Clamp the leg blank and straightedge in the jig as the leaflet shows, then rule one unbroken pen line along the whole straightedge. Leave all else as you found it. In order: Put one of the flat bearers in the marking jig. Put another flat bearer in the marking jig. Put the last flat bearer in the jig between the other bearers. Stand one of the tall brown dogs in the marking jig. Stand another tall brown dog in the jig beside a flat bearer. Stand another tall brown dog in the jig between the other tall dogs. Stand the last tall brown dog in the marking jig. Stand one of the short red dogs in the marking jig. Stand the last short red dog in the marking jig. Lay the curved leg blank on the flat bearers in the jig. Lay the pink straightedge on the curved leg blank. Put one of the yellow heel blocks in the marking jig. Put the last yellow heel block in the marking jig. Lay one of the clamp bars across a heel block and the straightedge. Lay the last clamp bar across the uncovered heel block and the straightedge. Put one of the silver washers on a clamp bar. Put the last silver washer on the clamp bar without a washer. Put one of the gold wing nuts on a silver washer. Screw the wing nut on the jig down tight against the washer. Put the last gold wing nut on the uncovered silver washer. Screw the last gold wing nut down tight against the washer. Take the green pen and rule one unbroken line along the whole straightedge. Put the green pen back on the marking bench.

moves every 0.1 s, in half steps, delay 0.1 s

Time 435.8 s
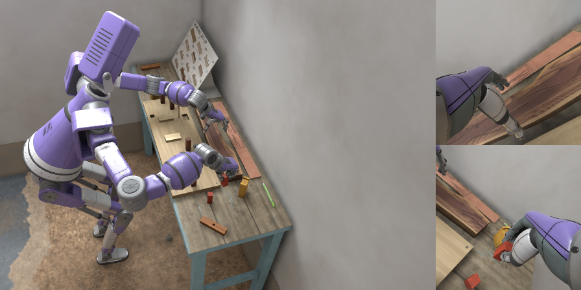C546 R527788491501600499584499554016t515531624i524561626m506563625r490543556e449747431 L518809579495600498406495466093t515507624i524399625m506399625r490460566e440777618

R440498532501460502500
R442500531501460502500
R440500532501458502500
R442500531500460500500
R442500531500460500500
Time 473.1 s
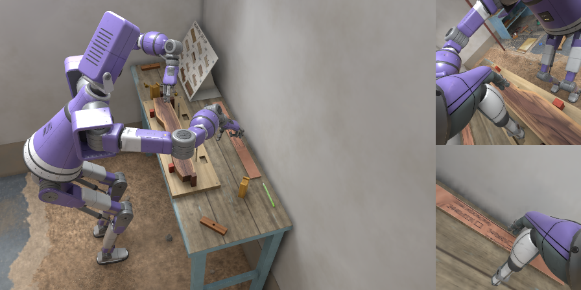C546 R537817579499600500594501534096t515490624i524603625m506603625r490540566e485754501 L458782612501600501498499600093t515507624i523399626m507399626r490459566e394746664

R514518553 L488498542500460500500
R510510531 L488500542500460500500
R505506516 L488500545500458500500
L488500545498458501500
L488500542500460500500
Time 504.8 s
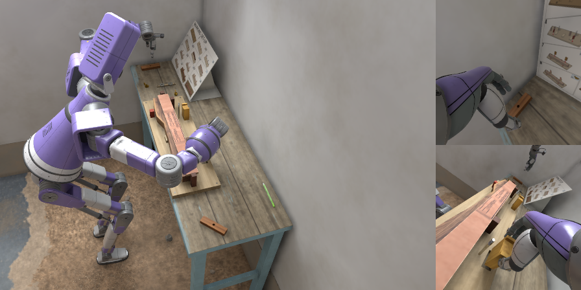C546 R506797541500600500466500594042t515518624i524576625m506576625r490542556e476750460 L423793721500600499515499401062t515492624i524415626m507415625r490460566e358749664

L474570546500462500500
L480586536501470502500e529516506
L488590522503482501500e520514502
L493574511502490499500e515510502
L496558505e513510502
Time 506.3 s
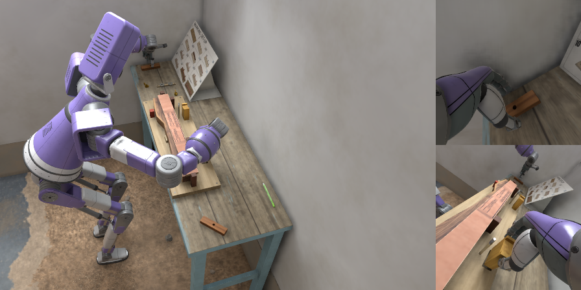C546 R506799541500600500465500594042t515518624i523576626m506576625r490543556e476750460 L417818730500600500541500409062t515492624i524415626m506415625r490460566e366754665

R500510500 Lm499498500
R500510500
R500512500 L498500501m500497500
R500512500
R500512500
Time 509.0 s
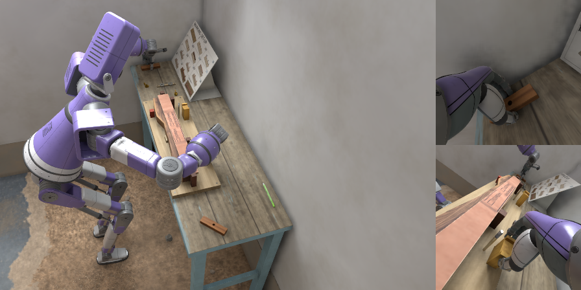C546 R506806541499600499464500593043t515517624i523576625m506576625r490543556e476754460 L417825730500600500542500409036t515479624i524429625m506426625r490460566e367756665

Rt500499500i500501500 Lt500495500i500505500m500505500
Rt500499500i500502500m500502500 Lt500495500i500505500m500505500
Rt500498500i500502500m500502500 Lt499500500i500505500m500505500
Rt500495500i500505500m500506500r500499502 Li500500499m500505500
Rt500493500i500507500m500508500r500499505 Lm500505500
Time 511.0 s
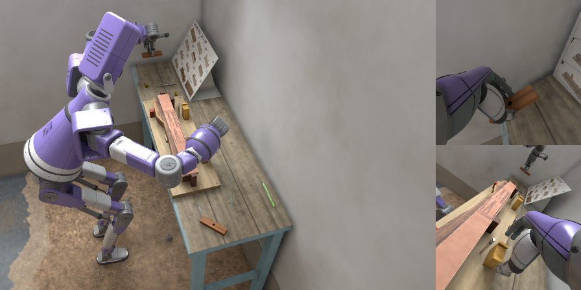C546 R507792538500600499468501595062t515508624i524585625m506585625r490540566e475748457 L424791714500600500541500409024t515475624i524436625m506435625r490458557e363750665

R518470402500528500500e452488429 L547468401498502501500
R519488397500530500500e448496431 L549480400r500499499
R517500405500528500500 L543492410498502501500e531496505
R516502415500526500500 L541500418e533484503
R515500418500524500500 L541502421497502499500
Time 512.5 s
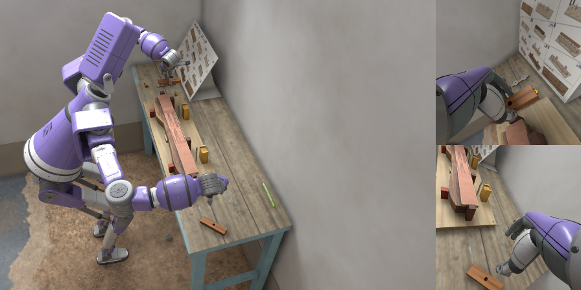C546 R520791460500600501544500590062t515508624i524585625m506585625r490540566e440748426 L458787640499600500536500407024t515475624i524436625m506435625r490457556e407725656

R509588457500514500500 L549502397499504498500e584466439
R504600483 L546504404e577470434
R501596497 L543506413e568474435
R500578500 L534508430498502501500i497514496m500510496e557488444
R500556500 L525512449e541500460
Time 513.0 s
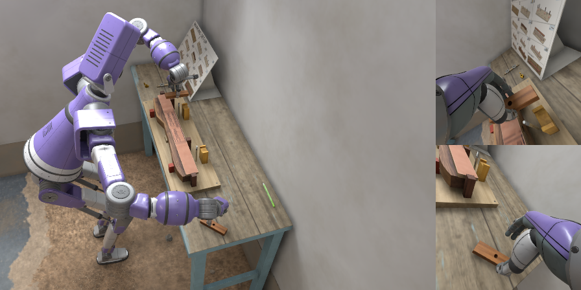C546 R521813454499600501550500587062t515508624i524585625m506585625r490540566e440750426 L469788617500600500535500406024t514475624i524436625m506435625r490457556e426718639

R501536502 L513512468
R500516500 L506506487
R498504501
L500500500
hold
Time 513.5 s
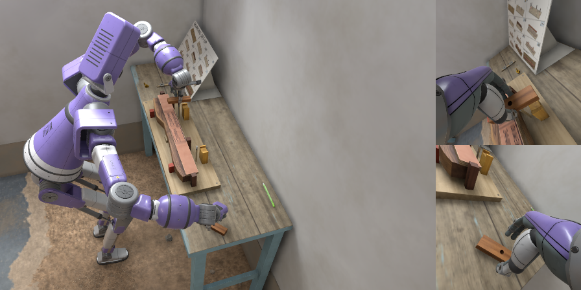C546 R521818455500600501549500587062t515508624i524585625m506585625r490540566e441751427 L471790612499600500534500406024t514475624i523436626m506435625r490457556e429719636

hold
L499502503501498497500
L499504503
L498504501501498497500
L498504501501498497500
L497506502502498496500
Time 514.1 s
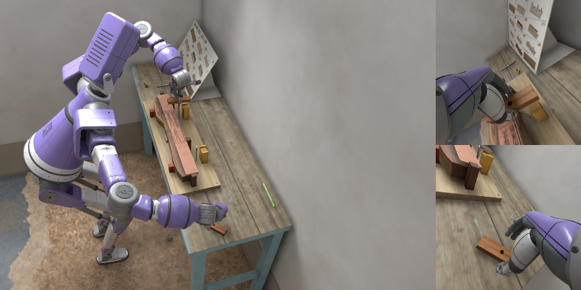C546 R521818455500600501549500587062t515508624i524585625m506585625r490540566e441751427 L471790612501600500535500406024t514475624i523436626m506435625r490457556e429719637

L498506501
L500506500500498500500
L500506500500498500500
L500506500
L500506500
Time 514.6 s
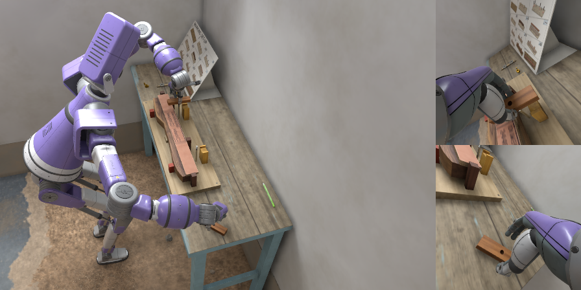C546 R521818455500600501549500587062t515508624i524585625m506585625r490540566e441751427 L471792613503600501537500407024t514475624i523436626m506435625r490457556e429720637

L500504500
L500504500
L500506500
L500506500
L500508500
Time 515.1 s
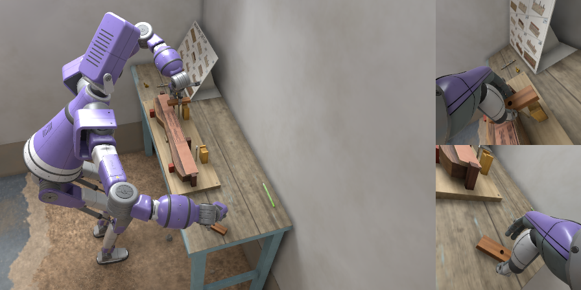C546 R521818455500600501549500587062t515508624i524585625m506585625r490540566e441751427 L471793613503600501537500407024t514475624i523436626m506435625r490457556e429721637

L500508500
L500510500
L500510500
L500512500
L500512500
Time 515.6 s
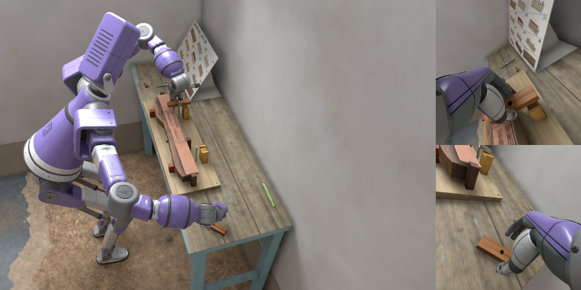C546 R521818455500600501549500587062t515508624i524585625m506585625r490540566e441751427 L471796613503600501537500407024t514475624i523436626m506435625r490457556e430722637

L500512500
L500512500
L500512500
L500512500
L500512500t503478494i498515495
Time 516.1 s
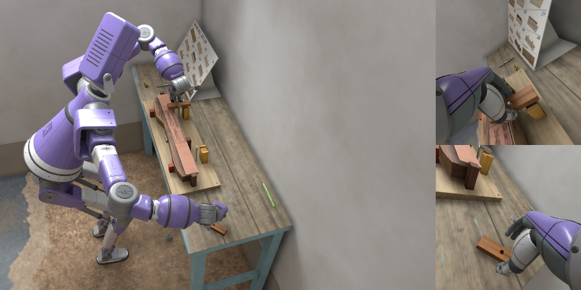C546 R521818455500600501549500587062t515508624i524585625m506585625r490540566e441751427 L471799613503600501537500407024t514475624i523436626m506435625r490457556e431724637

L500512500
L500512500
L500512500
L500510500
L500508500m500509497
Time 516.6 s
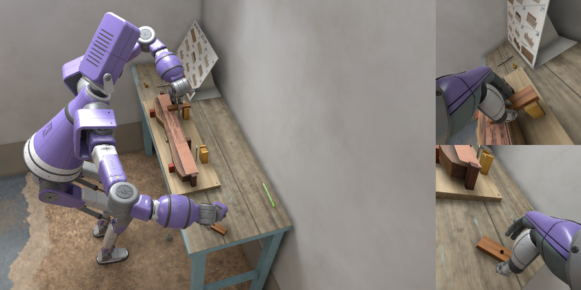C546 R521818455500600501549500587062t515508624i524585625m506585625r490540566e441751427 L471802613503600501537500407024t514475625i523436625m506435625r490457556e431726637

hold
L500500500
hold
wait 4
R500514500t500502500i500499500m500499500
R500530500t500506500i500495500m500493500
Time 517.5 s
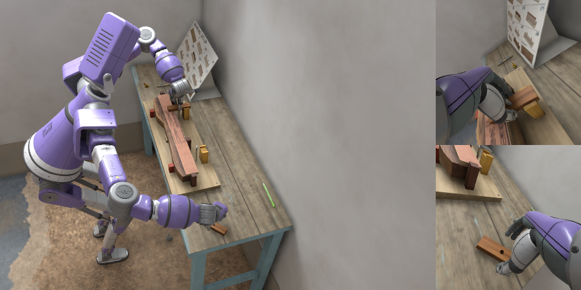C546 R521818455500600501549500587062t515508624i524585625m506585625r490540566e441751427 L471802613503600501537500407024t514475625i523436625m506435625r490457556e431726637

R500536500m500495500
R500530500t500505500i500495500m500495500
R500518500t500504500i500495500m500495500
Rt500504500
Rt500501500i500499500m500499500
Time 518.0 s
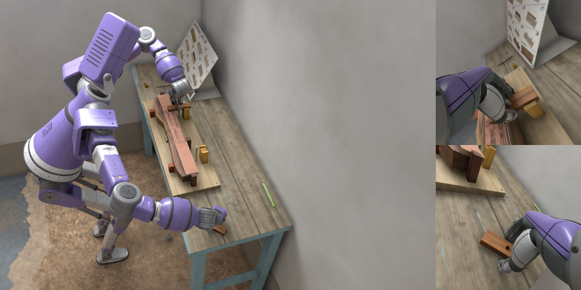C546 R521825455500600501549500587047t515515624i524577625m506577625r490540566e443752428 L471802613503600501537500407024t514475625i523436625m506435625r490457556e431726637

Rt501509499i499495499m500496499r500500499
Rt500504500i500496500m500496500r500500501 Lt502482495i499511496m500506498
Rt500504500i500496500m500495500r500500501 Lt501494499i500504499m500502499
Rt500503500i500496500m500496500 Lt500501500i500499500m500499500
Rt500503500i500496500m500495500 Lt500501500i499499500m500499500
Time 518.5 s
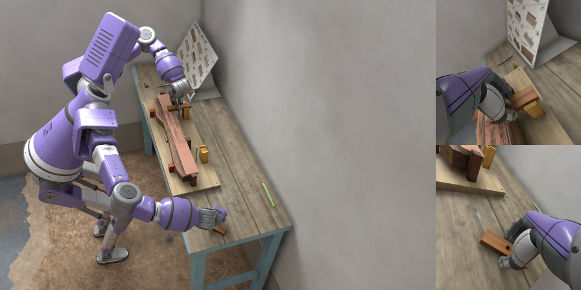C546 R521825455500600501549500587034t515522624i524571625m506571625r490540567e443752428 L471802613503600501537500407027t514477625i523435625m506435625r490457556e431726637

Rt500503500i500496500m500495500r500500499 Lt500501500i499498500m500498500
Rt500503500i500496500m500495500 Lt500502500i500498500m500498500
Rt500503500i500496500m500499500 Lt500505500i500493500m500494500r500501502
Rt500499500i500496500m500501500 Lt501509500i501488500m500489500r500501505
Rt500507498i499498499m500496498 Lt501507500i501489500m500490500r500503506
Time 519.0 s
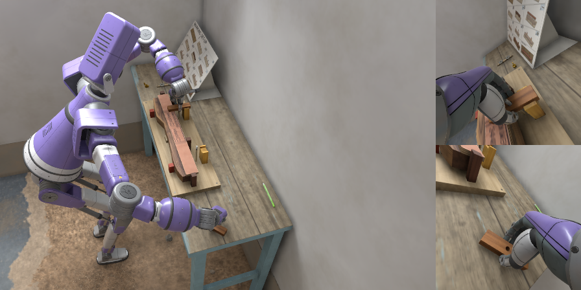C546 R521825455500600501549500587028t515524624i524566626m506567626r490540566e443752428 L471802613503600501537500407040t514483625i523427625m506427625r490458558e432726637

Rt501517496i499494498m500491497r500500497 Lr500502506
Rt502524493i499491497m500489496 Lt500501500r500501505
Rt502522494i499490497r500500497 Lm500499500
R500498500i499489497m499489496r500500497 Lt500499500r500500502
R500482500
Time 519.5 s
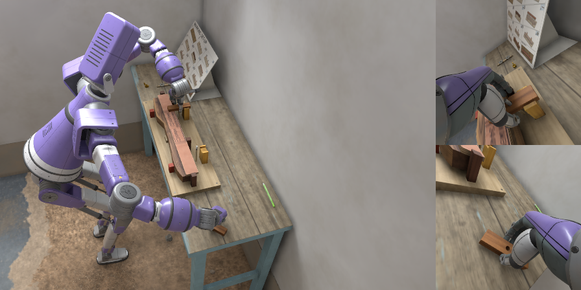C546 R521825455500600501549500587025t515526624i524566625m507566625r490540562e443752428 L471802613503600501537500407050t515486625i524421625m507421625r490460565e431726637

R499460503r500500497 L500498500
R500434507
R497414514500496500500i498490497r500501497 L498496501
R493398523500492500500 L498482501
R490394537500488500500 L499464503
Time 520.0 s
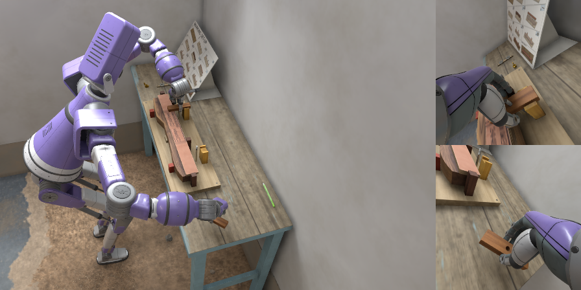C546 R520807457500600500547500588025t515526624i523566625m506566625r490541558e440749426 L471801613503600501537500407050t515486625i524421625m507421625r490460566e431725637

R484402554500484500500r500501499 L497444514500502500500
R479418574500478500500 L493434530500504500500
R473438594500472500500 L484444562500508500500
R470456605500470500500r500501499 L477466589500512500500e429486553
R468478609501468502500 L472486604499512503500e422498557
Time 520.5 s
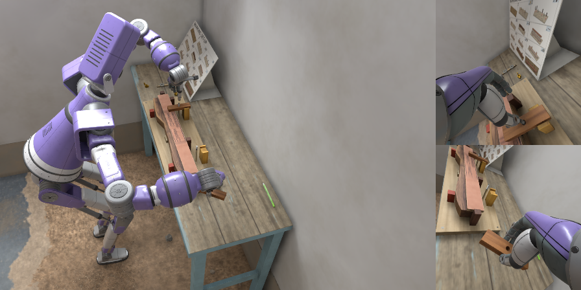C546 R514788477500600500528500596025t515526624i523566625m506566625r490542556e443748427 L468788625503600501532500405050t515486625i524421625m507421625r490460566e419719645

R469492610501468502500 L473494606499514503500e420506554
R468500616501466502500 L472500611501514502500e416512551
R469500613500466500500e551498534 L473502608500514500500e419524547
R469500613500466500500e555496539 L473500608500514500500e418538546
R467500611500466500500e557498547 L474500607500514500500e421544539
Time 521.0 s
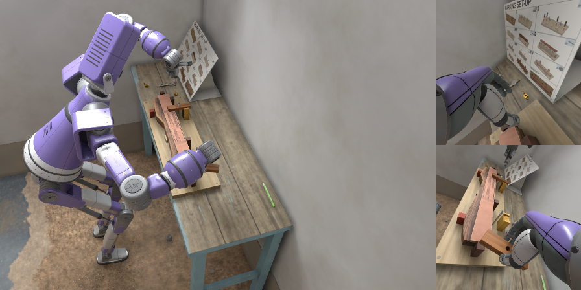C546 R507787506500600499499501600025t515526624i523566625m506566625r490543556e455748435 L461787652501600499520499402050t515486625i524421625m507421625r490460566e399724658

R468502616501466502500e562500556 L472500611503514501500e422550534
R469502610503468501500 L473500608503512501500e429542525
R471506602502470499500 L473504608501512502500e433546520
R474508588500474500500 L473510606500514500500
R482512563500482500500 L475538590500512500500
